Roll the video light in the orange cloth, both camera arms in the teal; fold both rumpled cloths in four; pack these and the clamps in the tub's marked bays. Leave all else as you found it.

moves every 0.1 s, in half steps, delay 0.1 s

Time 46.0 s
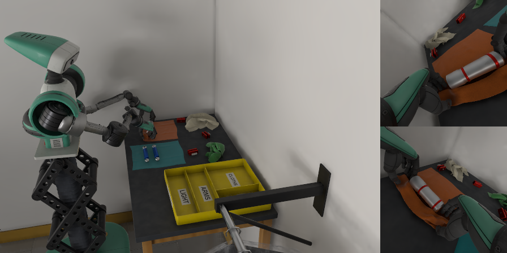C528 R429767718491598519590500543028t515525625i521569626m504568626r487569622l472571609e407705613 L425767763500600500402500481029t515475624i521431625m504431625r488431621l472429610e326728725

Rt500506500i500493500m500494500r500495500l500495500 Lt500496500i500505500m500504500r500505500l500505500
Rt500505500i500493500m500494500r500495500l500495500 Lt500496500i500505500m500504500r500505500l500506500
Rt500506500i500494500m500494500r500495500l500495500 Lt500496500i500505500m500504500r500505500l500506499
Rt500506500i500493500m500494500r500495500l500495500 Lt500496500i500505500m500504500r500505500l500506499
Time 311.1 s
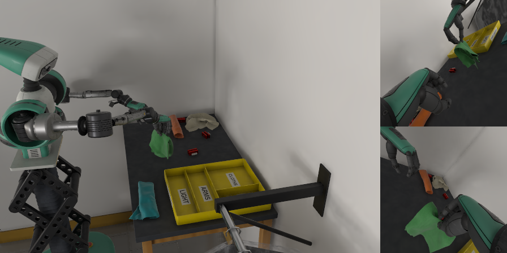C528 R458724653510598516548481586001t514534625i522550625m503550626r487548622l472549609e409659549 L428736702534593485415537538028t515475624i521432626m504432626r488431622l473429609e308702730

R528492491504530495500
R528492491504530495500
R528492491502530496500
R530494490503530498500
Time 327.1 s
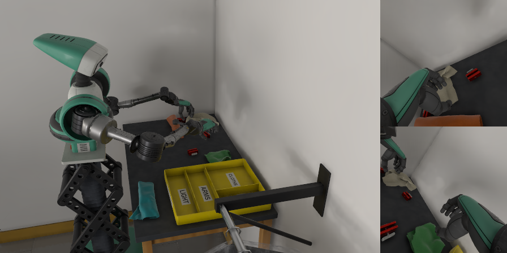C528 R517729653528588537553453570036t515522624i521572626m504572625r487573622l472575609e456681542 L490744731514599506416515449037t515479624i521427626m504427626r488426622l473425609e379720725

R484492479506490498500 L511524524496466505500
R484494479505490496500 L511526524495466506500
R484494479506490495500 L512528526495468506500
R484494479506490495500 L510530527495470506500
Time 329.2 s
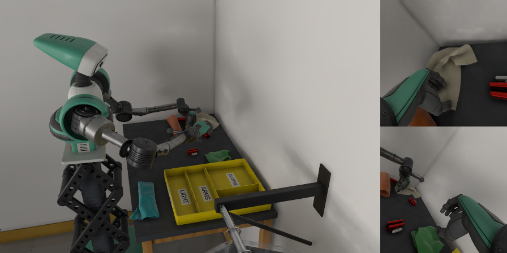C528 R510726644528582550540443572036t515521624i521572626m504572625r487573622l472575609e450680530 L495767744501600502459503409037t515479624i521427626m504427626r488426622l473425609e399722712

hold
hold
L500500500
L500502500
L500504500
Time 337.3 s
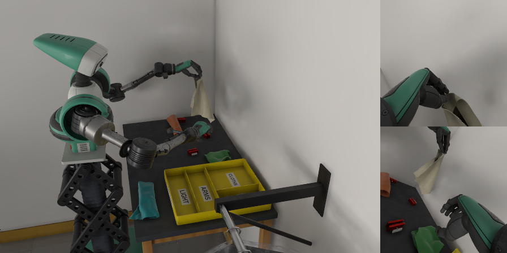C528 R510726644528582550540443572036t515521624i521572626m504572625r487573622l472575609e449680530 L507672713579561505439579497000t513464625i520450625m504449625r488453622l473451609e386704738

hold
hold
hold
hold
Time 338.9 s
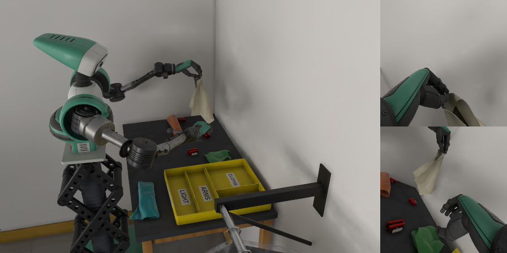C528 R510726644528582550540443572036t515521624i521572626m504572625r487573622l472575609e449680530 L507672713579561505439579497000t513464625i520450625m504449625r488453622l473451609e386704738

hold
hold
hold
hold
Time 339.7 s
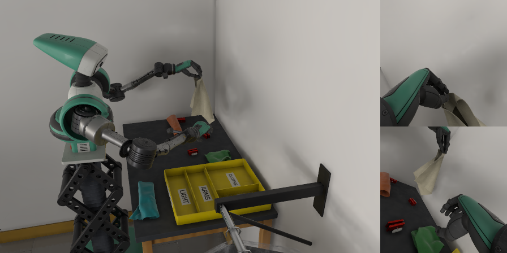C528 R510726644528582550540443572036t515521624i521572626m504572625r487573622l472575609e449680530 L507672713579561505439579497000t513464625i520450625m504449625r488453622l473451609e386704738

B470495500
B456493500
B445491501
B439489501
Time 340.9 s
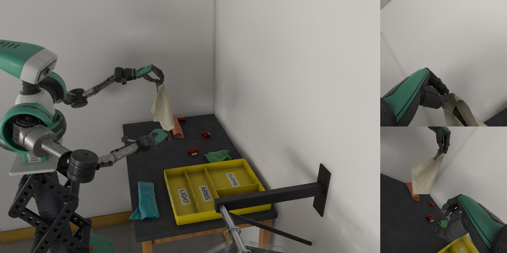C528 R459725626528582551539442571036t515521624i521572626m504572625r487573622l472575609e401680512 L456671695579561505439579497000t513464625i520450625m504449625r488453622l473451609e337704720

hold
hold
hold
hold
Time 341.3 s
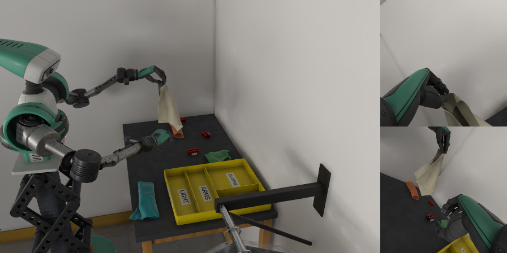C528 R462727627527582550540443572036t515521624i521572626m504572625r487573622l472575609e401680512 L459673696579561505439579496000t513464625i520450625m504449625r488453622l473451609e337704720

hold
hold
hold
hold
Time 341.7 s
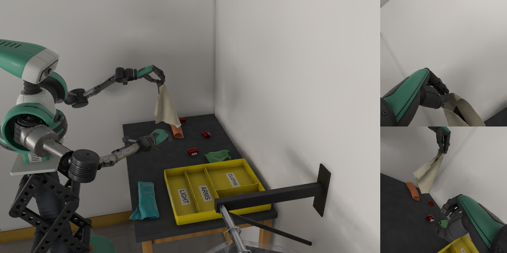C528 R461726626528582550540443572036t515521624i521572626m504572625r487573622l472575609e401680512 L458672695579561505439579496000t513464625i520450625m504449625r488453622l473451609e336704720

hold
hold
hold
hold
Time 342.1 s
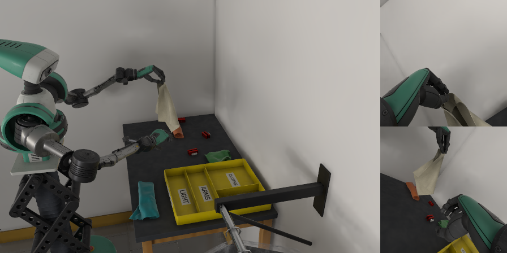C528 R461726626528582550540443572036t515521624i521572626m504572625r487573622l472575609e401680512 L458672695579561505439579496000t513464625i520450625m504449625r488453622l473451609e337704720

hold
hold
hold
hold
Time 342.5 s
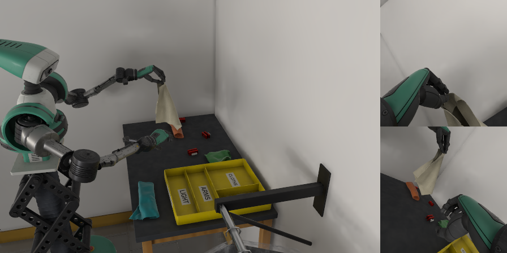C528 R461726626528582550540443572036t515521624i521572626m504572625r487573622l472575609e401680512 L458672695579561505439579496000t513464625i520450625m504449625r488453622l473451609e337704720

hold
hold
hold
hold
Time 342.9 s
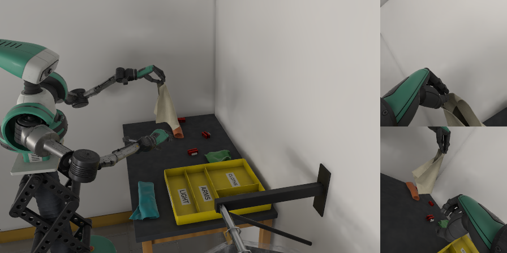C528 R461726626528582550540443572036t515521624i521572626m504572625r487573622l472575609e401680512 L458672695579561505439579496000t513464625i520450625m504449625r488453622l473451609e337704720

hold
hold
hold
hold
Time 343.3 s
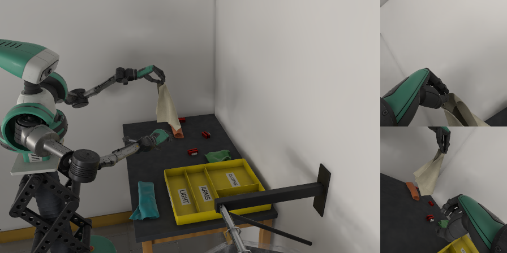C528 R461726626528582550540443572036t515521624i521572626m504572625r487573622l472575609e401680512 L458672695579561505439579496000t513464625i520450625m504449625r488453622l473451609e337704720

hold
hold
hold
hold
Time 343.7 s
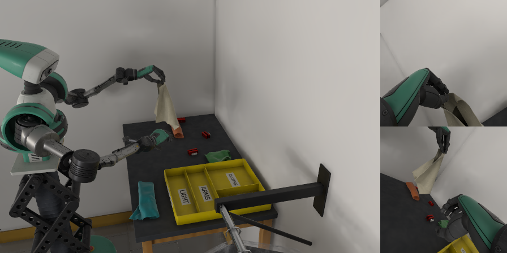C528 R461726626528582550540443572036t515521624i521572626m504572625r487573622l472575609e401680512 L458672695579561505439579496000t513464625i520450625m504449625r488453622l473451609e337704720

hold
hold
hold
hold
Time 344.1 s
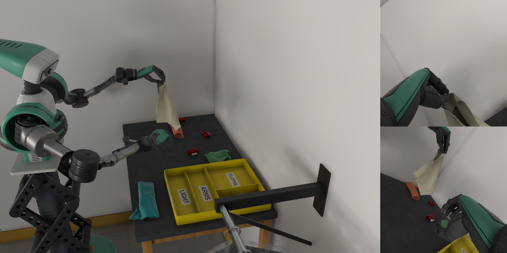C528 R461726626528582550540443572036t515521624i521572626m504572625r487573622l472575609e401680512 L458672695579561505439579496000t513464625i520450625m504449625r488453622l473451609e337704720

hold
hold
hold
hold
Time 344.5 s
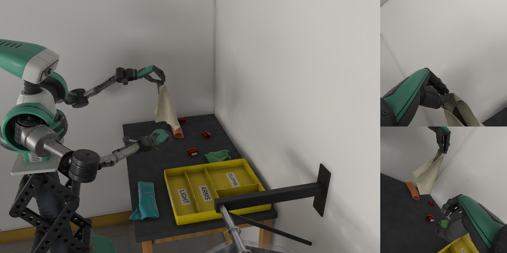C528 R461726626528582550540443572036t515521624i521572626m504572625r487573622l472575609e401680512 L458672695579561505439579496000t513464625i520450625m504449625r488453622l473451609e337704720

hold
hold
hold
hold
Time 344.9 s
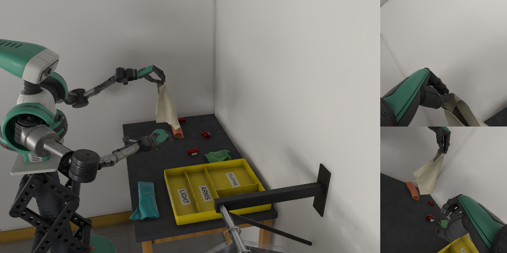C528 R461726626528582550540443572036t515521624i521572626m504572625r487573622l472575609e401680512 L458672695579561505439579496000t513464625i520450625m504449625r488453622l473451609e337704720

hold
hold
hold
hold
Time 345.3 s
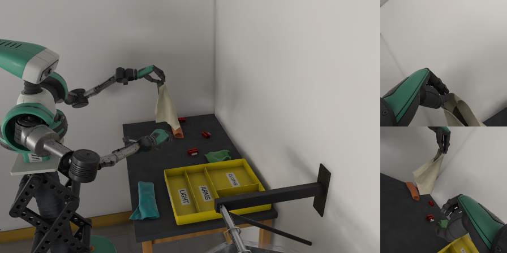C528 R461726626528582550540443572036t515521624i521572626m504572625r487573622l472575609e401680512 L458672695579561505439579496000t513464625i520450625m504449625r488453622l473451609e337704720

hold
hold
hold
hold
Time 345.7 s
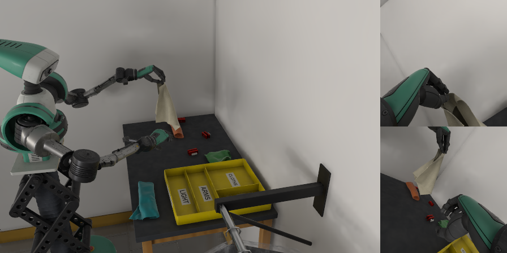C528 R461726626528582550540443572036t515521624i521572626m504572625r487573622l472575609e401680512 L458672695579561505439579496000t513464625i520450625m504449625r488453622l473451609e337704720

hold
R493498500504506502500t500502500i500498500m500499500r500498500l500499500 L502500496
R486498501509512506500t500505500i500495500m500495500r500495500l500495500 L504500492
R480498500513516510500 L503498488500498500500
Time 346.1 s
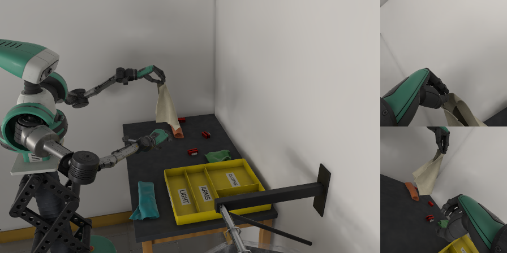C528 R461726626528581551541442571035t515522624i521572626m504572625r487573622l472574609e400682512 L458672695579561505439579496000t513464625i520450625m504449625r488453622l473451609e337704719

R480494500516520511500t500505499i500497499m500499500 L504498485
R480494500516524511500t500501500i500499500m500499500 L505498484500498500500
R480496503517524512500 L507500482500498500500
R482496506517524512500 L507500482500498500500
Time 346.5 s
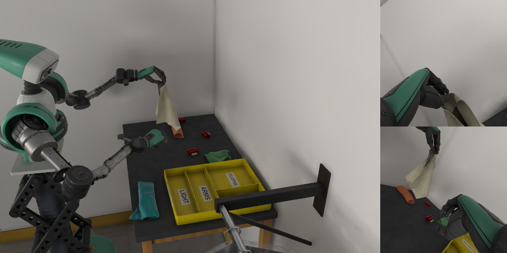C528 R456725626530578555556439556026t515527624i521567625m504568625r487568622l472570609e392696510 L460672692579561506439579496000t513464625i520450625m504449625r488453622l473451609e339705718

R484496505517524512500 L505500484500498500500
R485496506517524512500 L505500484500498500500
R483496508516522511500 L507500482500498500500
R484496509516522511500 L507500482500498500500
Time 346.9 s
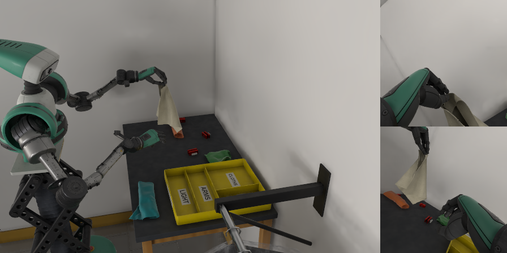C528 R453725628532574559569439538026t515526624i521567626m504568625r487568622l472570609e384709513 L461672689579561507439579495000t513464625i520450625m504449625r488453622l473451609e342707715

R487496510517524512500e464548529 L507498482500498500500
R488496511517524512500e465546534 L507498482500498500500
R488496511516524511500e466544538 L505500484500498500500
R490496513516524511500 L505500484500498500500
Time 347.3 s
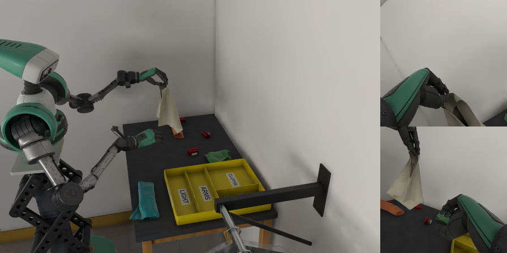C528 R450724630536570562579442519026t515526624i521567626m504568625r487568622l472570609e377719519 L462672685579561508439579494000t513464625i520450625m504449625r488453622l473451609e346708713

R490494513517524512500 L507500482500498500500
R492496513517522512500 L507498482500498500500
R494496512517522512500 L507500482500498500500
R495496514516524511500 L507500482500498500500
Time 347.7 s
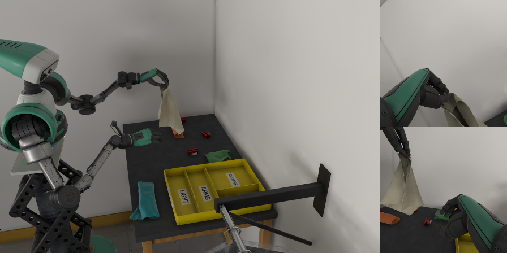C528 R449723632541565564585448499026t515526624i521567626m504568625r487568622l472570609e370728528 L464672682578561509439579493000t513464625i520450625m504449625r488453622l473451609e349710710

R494496515517524512500 L507500482500498500500
R496496518517524512500 L507498482500498500500
R499496518517524512500e479516556 L507498482
R500496520516524511500e493508548 L506500481500498500500
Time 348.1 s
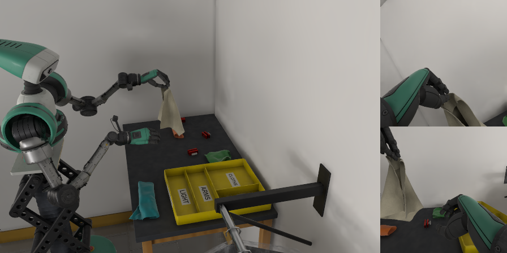C528 R448722635546561564588457479026t515526624i521567626m504568625r487568622l472570609e363733539 L465672678578561511439579492000t513464625i520450625m504449625r488453622l473451609e352711707

R500496520516522511500e507502540 L506500481500496500500
R501496522517522512500e514498539 L507500480
R504498522517524512500e520496540 L508500481500498500500
R505496526517524512500e522492543 L508500481500498500500
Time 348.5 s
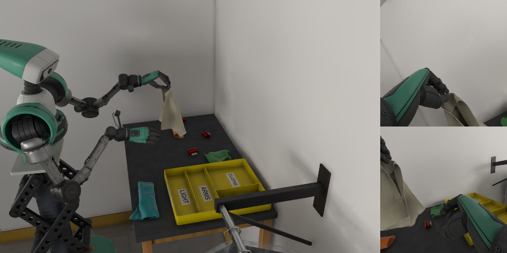C528 R448721639551558563586468460026t515526624i521567626m504568625r487568622l472570609e364734548 L466672674578561512439579491000t513464625i520450625m504449625r488453622l473451609e355712704

R506496528517522512500e525490544 L507500482500496500500
R507494530517522512500e526486545 L506498481
R509498528515522514500e526484548 L507500480500498500500
R512496529515524514500e518484554 L506498481500498500500
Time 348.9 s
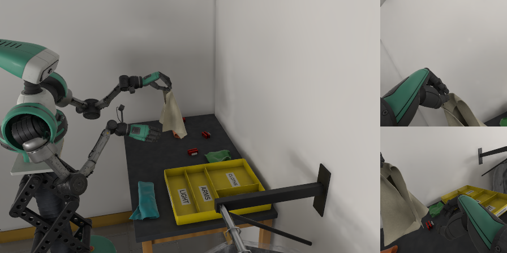C528 R450721645557555561580481443026t515526624i521567626m504568625r487568622l472570609e368732557 L468672671578561514439579490000t513464625i520450625m504449625r488453622l473451609e358712701

R510496530517522512500e518482554 L506500481500498500500
R510496530516522511500e523480548 L507500482500498500500
R510498527513518510500e529476538 L508500484500498500500
R510498523509514508500e524478532 L505498486500498500500
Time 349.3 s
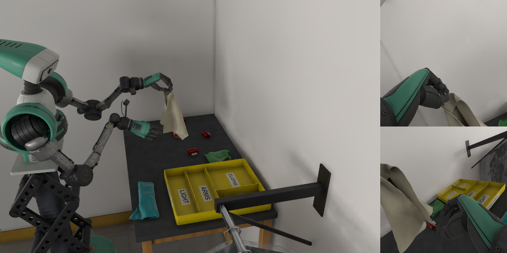C528 R452720651562553558571494430026t515526624i521567626m504568625r487568622l472570609e373729567 L469672667577561515440579489000t513464625i520450625m504449625r488453622l473451609e361713698

R508496517508512507500e518482524 L503498490
hold
L500500497
R500500500500500500500
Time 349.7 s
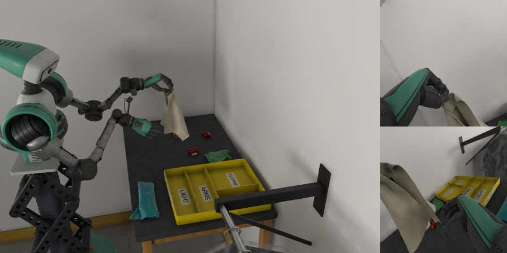C528 R454720654564553556566500425026t515526624i521567626m504568625r487568622l472570609e377725572 L470672665577561515440579488000t513464625i520450625m504449625r488453622l473451609e362713696

hold
hold
hold
hold
